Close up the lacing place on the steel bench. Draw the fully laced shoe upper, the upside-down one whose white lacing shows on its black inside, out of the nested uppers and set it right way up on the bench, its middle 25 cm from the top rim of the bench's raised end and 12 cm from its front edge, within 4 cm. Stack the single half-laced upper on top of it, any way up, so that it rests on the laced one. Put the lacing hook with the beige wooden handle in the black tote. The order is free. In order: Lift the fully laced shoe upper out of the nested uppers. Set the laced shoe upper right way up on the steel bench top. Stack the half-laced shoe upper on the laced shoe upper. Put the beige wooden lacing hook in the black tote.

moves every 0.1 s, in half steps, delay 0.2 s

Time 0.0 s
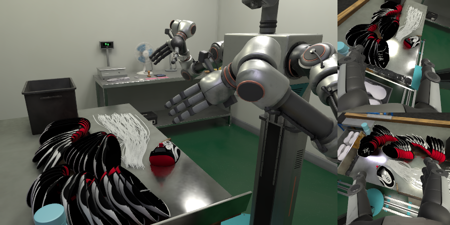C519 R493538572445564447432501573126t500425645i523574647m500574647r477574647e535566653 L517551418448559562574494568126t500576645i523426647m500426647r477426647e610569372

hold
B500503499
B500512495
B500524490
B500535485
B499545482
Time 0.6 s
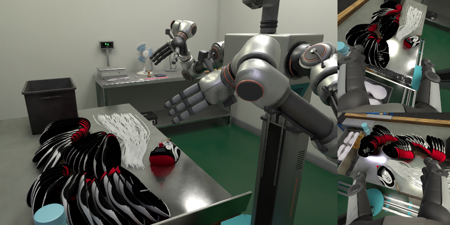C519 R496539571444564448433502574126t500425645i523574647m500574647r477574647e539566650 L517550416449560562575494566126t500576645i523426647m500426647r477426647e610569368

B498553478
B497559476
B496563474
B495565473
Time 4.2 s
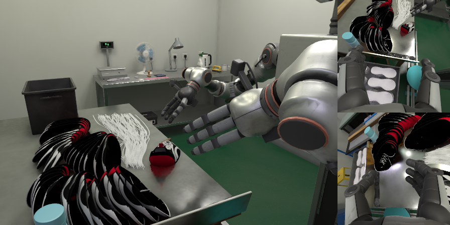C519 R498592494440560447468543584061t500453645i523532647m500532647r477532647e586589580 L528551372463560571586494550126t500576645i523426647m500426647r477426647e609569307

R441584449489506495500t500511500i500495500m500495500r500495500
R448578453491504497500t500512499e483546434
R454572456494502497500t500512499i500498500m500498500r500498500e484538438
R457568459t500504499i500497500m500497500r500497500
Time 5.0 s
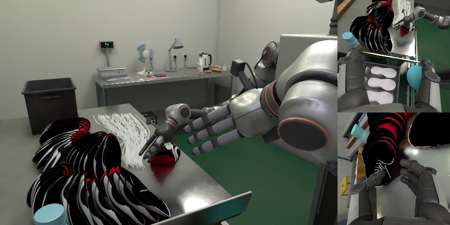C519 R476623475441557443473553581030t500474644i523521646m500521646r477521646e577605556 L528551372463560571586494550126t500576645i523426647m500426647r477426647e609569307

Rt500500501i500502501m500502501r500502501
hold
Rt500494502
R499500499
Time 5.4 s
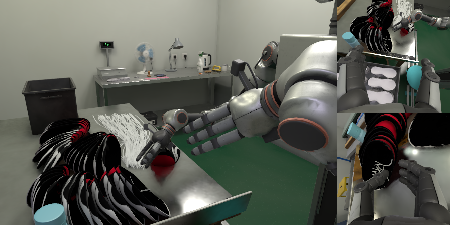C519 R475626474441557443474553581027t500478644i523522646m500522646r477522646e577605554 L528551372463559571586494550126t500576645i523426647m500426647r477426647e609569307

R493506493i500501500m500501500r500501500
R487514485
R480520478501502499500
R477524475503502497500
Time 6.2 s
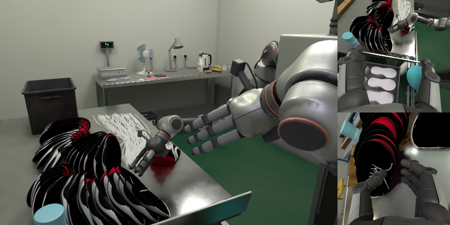C519 R468633466441559444475552582032t500474645i523524647m500524647r477524647e571606545 L528551372463560571586494550126t500576645i523426647m500426647r477426647e609569307

R491508492501500499500
R498502496
hold
hold
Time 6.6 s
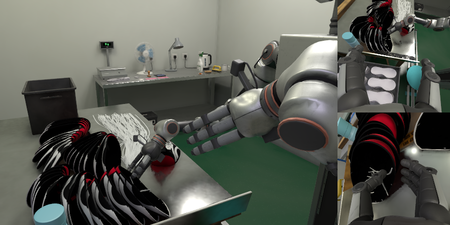C519 R465635464442560445475551582032t500474645i523524647m500524647r477524647e568606542 L528551372463559571586494550126t500576645i523426647m500426647r477426647e609569307

Rt500502500i500497500m500497500r500497500 Lt500497500i500503500m500503500r500503500
Rt500504500i500495500m500495500r500495500 Lt500491500i500509500m500509500r500509500
Ri500495500m500495500r500495500 Lt500488500i500512500m500512500r500512500
Rt500504501i500495500m500495500r500495500 Lt500489500i500511500m500511500r500511500
Rt500504501i500495500m500495500r500495500 Lt500491500i500511500m500511500r500511500
Rt500504500i500495500m500495500r500495500 Lt500493500i500511500m500511500r500511500
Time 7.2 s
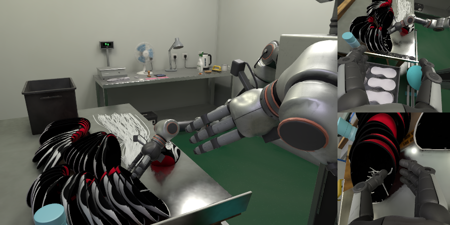C519 R465635464442560445475551582025t500477645i523520647m500520647r477520647e568606542 L528551372463559571586494550112t500566645i523436647m500436647r477436647e609569307

Rt500505500i500495500m500495500r500495500 Lt500494500i500511500m500511500r500511500
Rt500506500i500495500m500495500r500495500 Lt500494500i500511500m500511500r500511500
Ri500495500m500495500r500495500 Lt500493500i500511500m500511500r500511500
Rt500505500i500494500m500494500r500494500 Lt500492499i500511500m500511500r500511500
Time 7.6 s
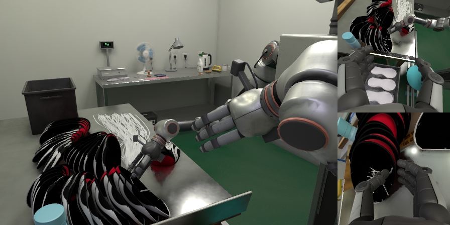C519 R465635464442560445475551582015t500482645i523515647m500515647r477515647e568606542 L528551372463559571586494550092t500558646i523449647m500449647r477449647e609569307

Rt500506500i500494500m500494500r500494500 Lt500491499i500512500m500512500r500512500
Rt500506500i500494500m500494500r500494500 Lt500490500i500512500m500512500r500512500
Rt500506500i500495500m500494500r500495500 Lt500490500i500512500m500512500r500512500
Rt500501499i500499499m500499499r500499499 Lt500490500i500512500m500512500r500512500
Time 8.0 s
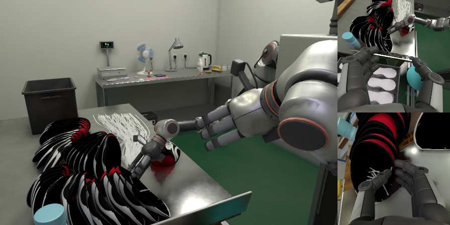C519 R465635464442560445475551582004t500487645i523509647m500509647r477509647e568606542 L528551372463559571586494550071t500550645i523462647m500462647r477462647e609569307

Rt500510495i500495497m500494497r500495498 Lt500490500i500505500m500505500r500505500
Rt500520489i500490495m500489494r500491495 Lt500489500i500505500m500505500r500505500
Rt500526485i500487494m500485493r500488494 Lt500488500
Lt500488500
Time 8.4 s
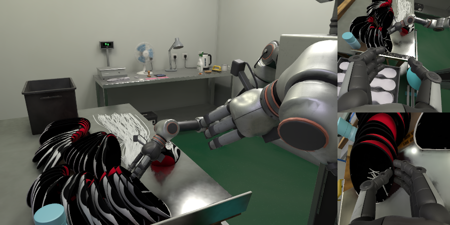C519 R465635464442560445475551582000t500490645i523506646m500507647r477504646e568606542 L528551372463559571586494550049t500540645i523473647m500473647r477473647e609569307

Ri500487494m500484492r500489494 Lt500496499i500504499m500504499r500504499
Lt500489497i500507498m500507498r500507498
Lt500496500i500501500m500501500r500501500
Lt500492498i500503499m500503499r500503499
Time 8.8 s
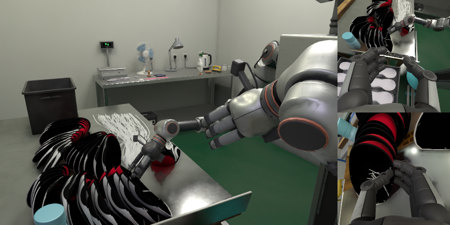C519 R465635464442560445475551582000t500492644i523505646m500507647r477504645e568606542 L528551372463559571586494550036t500530645i523476647m500476647r477476647e609569307

R501500501 L501502501t500500501i500497501m500497501r500497501
R504494504 L503510508508498500500
R510486507 L505520518517496500500
R517478508 L506532528527494501500
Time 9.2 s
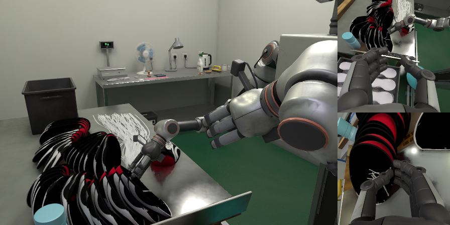C519 R465635464442560445475551582000t500492644i523505646m500507647r477504645e569606543 L528551373463559572586494550028t500524644i523478646m500478646r477478646e610570307

R521474509e514504514 L508542538533494501500i500499500m500499500r500499500
R526466513 L510548545538492500500
R530458515 L510552548541492500500
R532450516 L511552546541492500500
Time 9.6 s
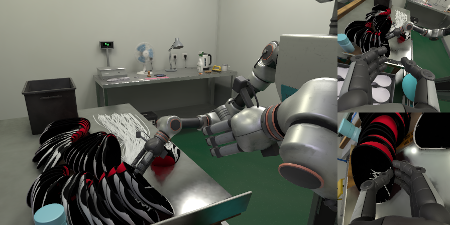C519 R469630466442560445475551582000t500492644i523504646m500507646r477504645e571607546 L529558380459543581584483551032t500526645i523476647m500476647r477476647e619584313

R533444518i500489495r500487494 L513554548542490502500
R536442517497498500500 L511554549544490500500
R540440516494498497500 L511552549541490500500
R543442510487494493500e515494525 L510554551541490500500
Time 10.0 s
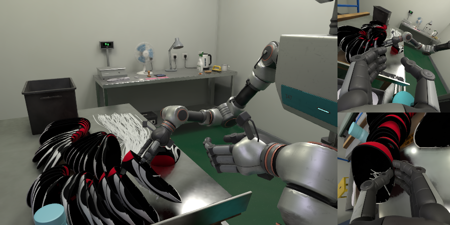C519 R477618470442560445475551582000t500492644i523505646m500507646r477504646e574605553 L532570390453515587581467549032t500526645i523476647m500476647r477476647e632603329

R545446507477492489500 L510554551541492500500
R551450502464488485500 L508550552541492500500
R558452497456484483500 L507548554540492499500
R559454493450482480500 L503540552535492501500
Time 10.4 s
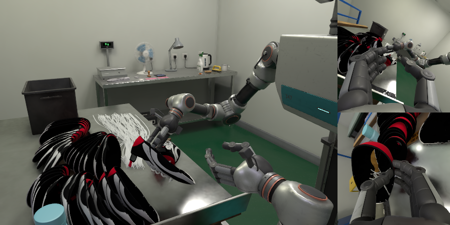C519 R487606472448555435475563574000t500491644i523505646m500507646r477504646e579604559 L534580401448487584578452541032t500526645i523476647m500476647r477476647e644617355

R558458491449480479500e551524487 L497530552530492501500
R556462490447482477500e553532470 L490522551525494499500
R555466489446482479500 L486512547520496499500
R555468489447482480500 L480502544514498500500
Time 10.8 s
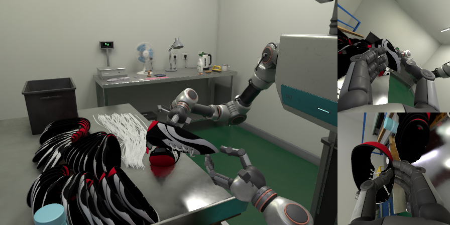C519 R500596470465534413479588543000t500491644i523505646m500507646r477504646e589608558 L534588413443467575575443532032t500526645i523476647m500476647r477476647e649621378

R553468487450482480500 L474494545508498500500
R551468487453484480500 L469484545506498500500
R548472487456484483500 L466476545
R539478491464486485500 L464476541
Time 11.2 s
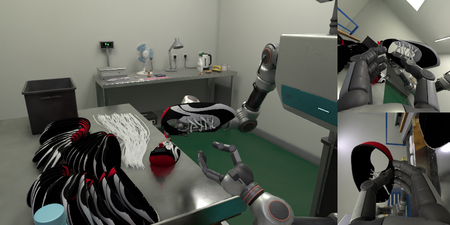C519 R513588467480503402491599504000t500492644i523505646m500507646r477504646e600615548 L529588423441459570575440528032t500526645i523476647m500476647r477476647e644622389

R528484494474490489500 L467478538
R515492495486496495500 L474482530
L481486523
L492492512
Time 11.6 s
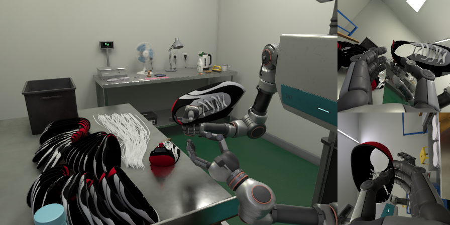C519 R521583465488481403501598481000t500492644i523505646m500507646r477504646e605618541 L521582431441459570575440527032t500526645i523476647m500476647r477476647e637622392

L497498503
Ri500490495m500484492r500486493
hold
hold
hold
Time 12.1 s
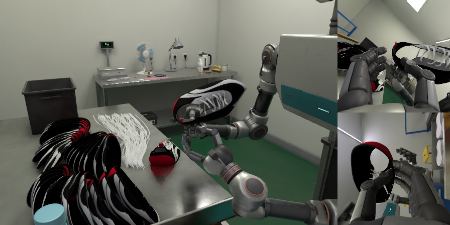C519 R521583465488480403501598480000t500491644i523505646m500507646r477504646e606618541 L519581434441459570575439527032t500526645i523476647m500476647r477476647e635622393

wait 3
L489494514
L480486530499502501500
L471480539
L470480540499500501500
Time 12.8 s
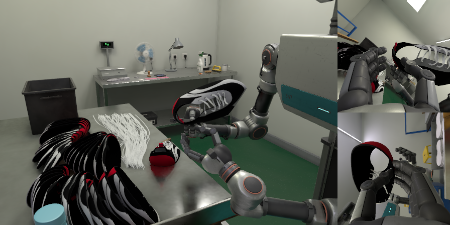C519 R521583465488480403501598480000t500491644i523505646m500507646r477504646e606618541 L517580437442459570575440527032t500526645i523476647m500476647r477476647e632621394

L471480536
L474480533
L478484526
L484488520
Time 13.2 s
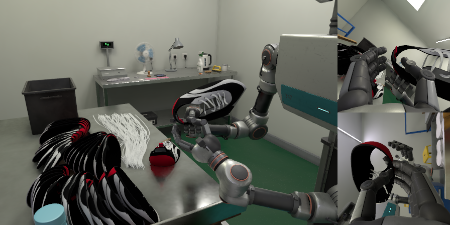C519 R521583465488480403501598480000t500491644i523505646m500507646r477504646e606618541 L511575445442459571576441527032t500526645i523476647m500476647r477476647e625620398

L492492512
hold
hold
Lt500497500i500503500m500503500r500503500
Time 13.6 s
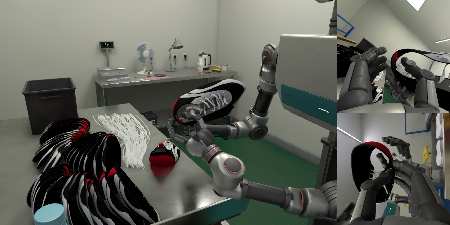C519 R521583465488480403501598480000t500491644i523505646m500507646r477504646e606618541 L509574448442459570576441527032t500526645i523476647m500476647r477476647e622620399

Lt500495500i500505500m500505500r500505500
Li500505500m500505500r500505500
Lt500495500i500505500m500505500r500505500
Lt500495500i500505500m500505500r500505500
Lt500495500i500505500m500505500r500505500
Lt500495500i500505500m500505500r500505500
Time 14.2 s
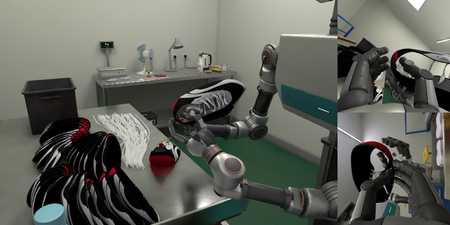C519 R521583465488480403501598480000t500491644i523505646m500507646r477504646e606618541 L509574448442459570576441527022t500521645i523481647m500481647r477481647e622620399

Lt500495500i500505500m500505500r500505500
Lt500495500i500505500m500505500r500505500
Rt500523487i500490496m500483492r500486492 Lt500495500i500505500m500505500r500505500
Lt500495500i500505500m500506500r500505500
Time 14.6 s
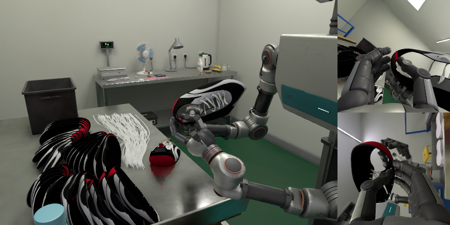C519 R521583465488480403501598480000t500491644i523505646m500507646r477504646e605618541 L509574448442459570576441527011t500515645i523487647m500487647r477487647e622620399

Lt500495500i500505500m500500499r500505500
Lt500501500i500505500r500501500
Lt500495498i500502499m500505498r500503498
Lt500486493i500506497m500511497r500509496
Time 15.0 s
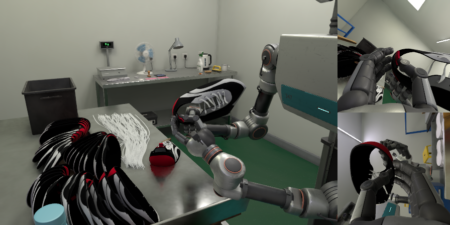C519 R521583465488480403501598480000t500491644i523505646m500507646r477504645e606618541 L509574448442459570576441527005t500511645i523492647m500489647r477490647e622620399

Lt500477487i500510494m500515495r500514494
Lt500475485i500511494m500516493r500515493
Lt500476486i500508496r500515493
L500500500500502500500m500517493
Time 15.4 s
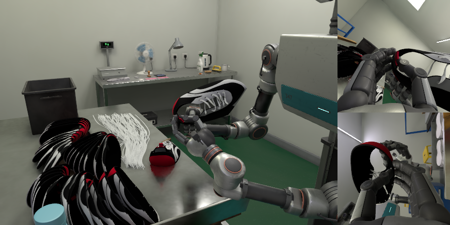C519 R521583465488480403501598480000t500491644i523504646m500507646r477504645e606618541 L509574448442459570576441528001t500509644i523497644m500490647r477491646e622620399

hold
Lt500477487
Rt500518491i500494497m500487494r500489494
Rt500506497i500498499m500495498r500496498
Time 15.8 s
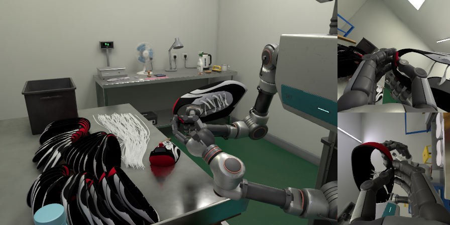C519 R521583465488480403501598480000t500491644i523504646m500507646r477504645e606618541 L509574448442459571576441527001t500509644i523498644m500490647r477492646e622620399

Rt500499500i500501500m500501500r500501500
Rt500499500m500501500r500501500
Rt500499500i500502500m500502500r500501500
Rt500498499i500503500m500502499r500501499
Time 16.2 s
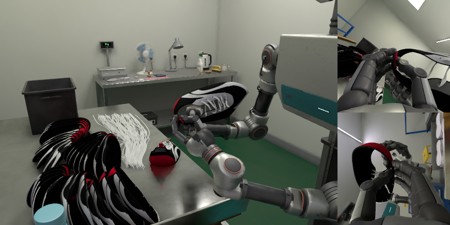C519 R521583465488480403501598480001t500489645i523505646m500508647r477507646e606618541 L509574448442459571576441527001t500509644i523498644m500490647r477492646e622620399

Rt500494499i500508500m500506499r500505499
Rt500488500i500513501m500511500r500513500
Rt500490500r500514500
Rt500494501i500508501
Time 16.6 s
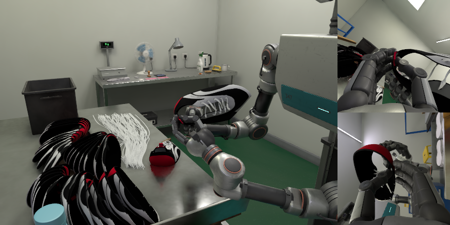C519 R521583465488480403501598480011t500485644i523511646m500513646r477512646e606618541 L509574448443459571576441527000t500508644i523497644m500490647r477492646e622620399

Ri500504500r500503501 Lm500518491
hold
R500500503
R502504518
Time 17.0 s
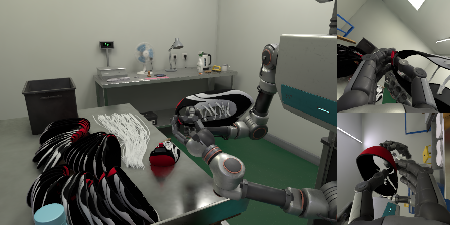C519 R521583465488480403501598480024t500479645i523519647m500520647r477521647e605618541 L509574448443459571576441527000t500508643i523496645m500490647r477492646e622620399

R505508538r500499500 Lt500479488
R507512554
R507512562
R507510556
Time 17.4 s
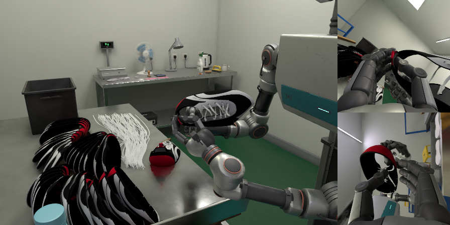C519 R522584472488480403501598480024t500479645i523519647m500520647r477520647e608617545 L509574448443459571576441527000t500508643i523496645m500490647r477492646e622620399

R505510544
R502506524
hold
hold
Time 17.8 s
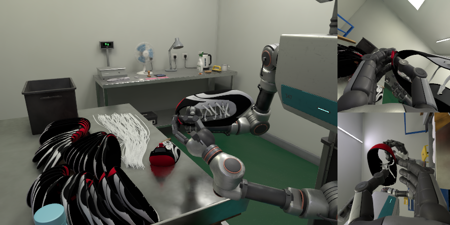C519 R523586482488480403501598480024t500479645i523520647m500520647r477520647e611615549 L509574448443459571576441527000t500508643i523496645m500490647r477492646e622620399

hold
Lm500519490 B501499500
B501494502
B502488504
R502500504 B505482507
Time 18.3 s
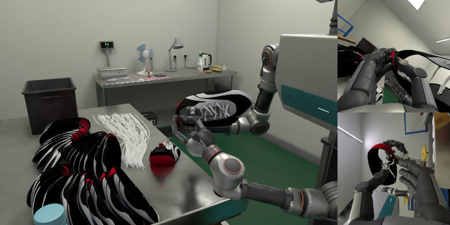C519 R523586482488480403501598480024t500479645i523520647m500520647r477520647e610615550 L508574448443459571576441527000t500508644i523496645m500490647r477492646e622620400

B506476509
B506470510
B507465512
B508459514
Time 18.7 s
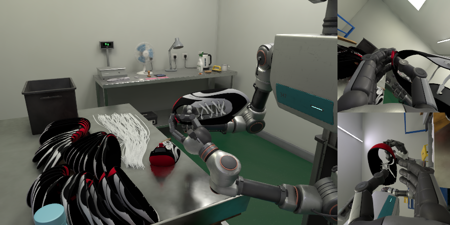C519 R518586487490480403502598480024t500479645i523520647m500520647r477520647e604615559 L505574453441459570575441529000t500508644i523496645m500490647r477492646e619620408

Lt500480489i500509496 B508454516
B509449518
B509445519
B509441520
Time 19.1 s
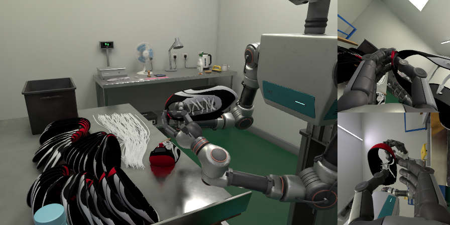C519 R510586500494480402503598480024t500479645i523520647m500520647r477520647e591615575 L498574464438459567574441532000t500508644i523496645m500490647r477492646e613620426

B509438521
B507435523
B506432523
Li500509495m500520489r500514494 B506430524
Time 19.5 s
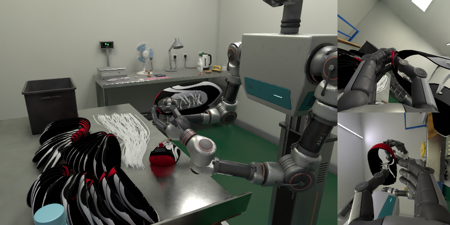C519 R497586516501480402504598480024t500479645i523520647m500520647r477520647e573615598 L487574480434459563572441537000t500508644i523496645m500490647r477492646e605620450

B505429524
B503428524
B502428524
B501429524
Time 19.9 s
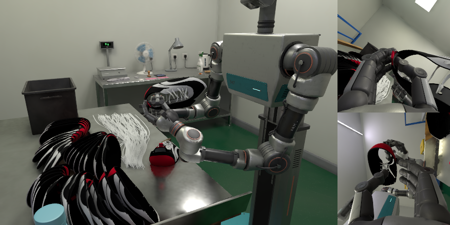C519 R483586535508480402506598480024t500479645i523520647m500520647r477520647e554615623 L476574499429459558569441542000t500508644i523497644m500491647r477492647e596620478

B499430524
B498431524
B497434523
B496437521
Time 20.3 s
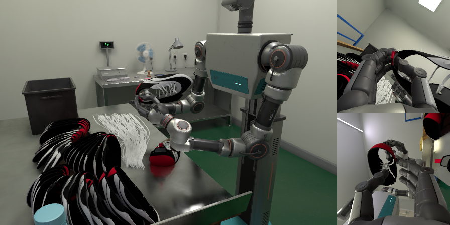C519 R470586555515480403507598481024t500479645i523520647m500520647r477520647e534615647 L466574518425459552565441547000t500508644i523497644m500491647r477492647e587620506

B495441520
L501500499 B494444519
B494449518
B494453516
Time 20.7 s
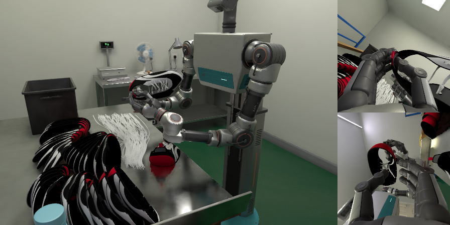C519 R460586572521480404508598481024t500479645i523520647m500520647r477520647e518615667 L458574535422459547562441551000t500508644i523497644m500491647r477492647e580620530

Lt500481490m500521489 B494459514
B495464512
B495470511
B495476509
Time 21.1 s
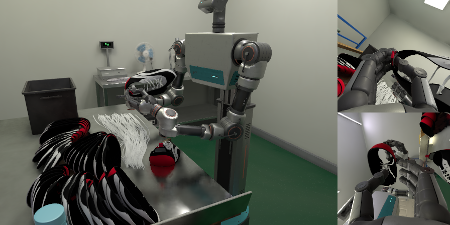C519 R452586585526480406509598482024t500479645i523520647m500520647r477520647e506615682 L452574548420459544560441554000t500508644i523497644m500491647r477492647e575620547

B497482506
B498487504
hold
hold
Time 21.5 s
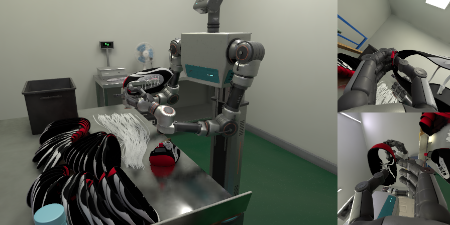C519 R448586591528480406509598482024t500479645i523520647m500520647r477520647e501615688 L449574554419459542558441555000t500508644i523497644m500491647r477492647e572620555

hold
hold
hold
hold
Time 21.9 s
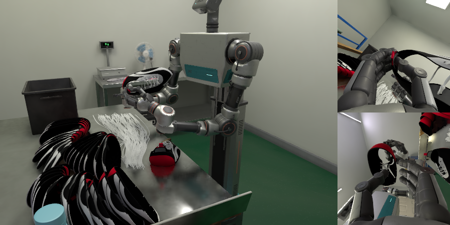C519 R448586591528480406509598482024t500479645i523520647m500520647r477520647e501615688 L449574554419459541558441555000t500508644i523497644m500491647r477492647e572620555

hold
hold
R499500501 Li500509496m500522488
R489502509t500494500i500506500m500505500r500505500
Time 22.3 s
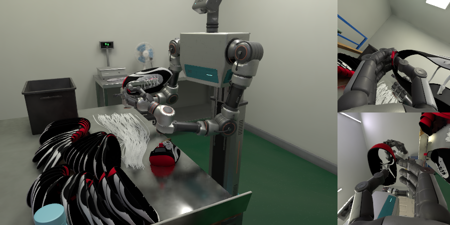C519 R448586591528480406510598482024t500479645i523520647m500520647r477520647e501615688 L449574554419459542558441555000t500508644i523497644m500491647r477492647e572620555

R478504518t500492500i500508500m500507500r500507500 L501502499499500499500
R465506528t500493500i500507500 L511506480490496496500
R457506534 L523512458483494492500
R457502536501500501500 L538518434473490488500
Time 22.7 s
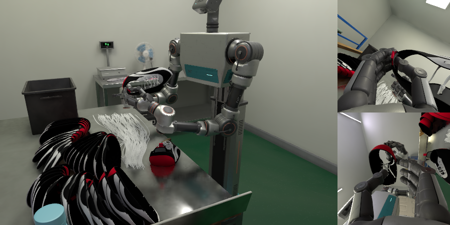C519 R445587594528480406510598482033t500474645i523525647m500525647r477525647e498614689 L449574553418460542558441556000t500508644i523497645m500491647r477492647e574620553

R463498533502500504500 L549524417464486483500
R475490529504498510500 L554526405458486480500
R488482524506498514500 L558530398456484480500
R499474518509496520500 L560532397454484479500e578470395
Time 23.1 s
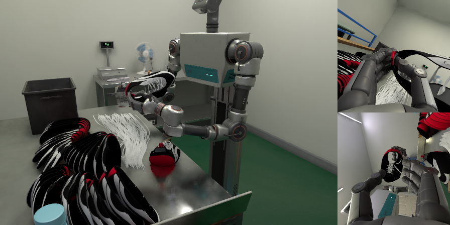C519 R436587602529482406507598483038t500472645i523527647m500527647r477527647e492611693 L458579538411479541546451574000t500508644i523497645m500491647r477492647e587620530

R512464514511494524500 L558530398454484479500t500482491m500522487
R523456511513494527500 L558530398454484479500
R531452508515494531500 L558532398454482479500
R534450505515494531500 L560532399456482477500
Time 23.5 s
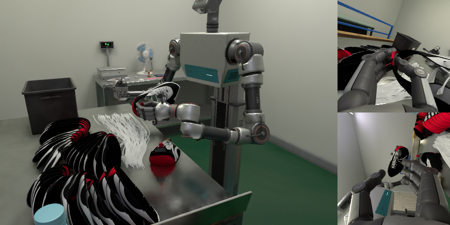C519 R437580605534494406492599490038t500471645i523527647m500527647r477527647e487606699 L471587515406507532529474592000t500508644i523497645m500491646r477492647e604611509

R534450505513494529500 L557530400456484477500e562450446
R534452505513494529500 L557532400454484479500e557452458
R534452505512494531500 L557534400454482479500e556452462
R535452503512494531500 L558532398453482477500e553452468
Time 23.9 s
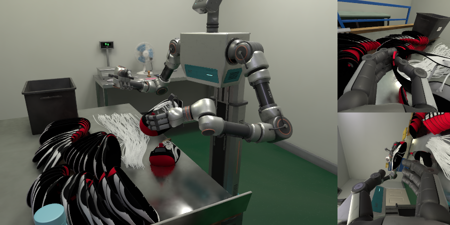C519 R444570607537513408469595501038t500471645i523527647m500527647r477527647e481599707 L483594492406531513515504599000t500509644i523497644m500491646r477493647e618600496

R535452503513494529500 L558534398454482476500e547458476
R535450503513494529500 L557540400454482476500e541466486
R535452503513492529500 L554548405457484478500e534476496
R535452503513492529500 L543554423464486483500
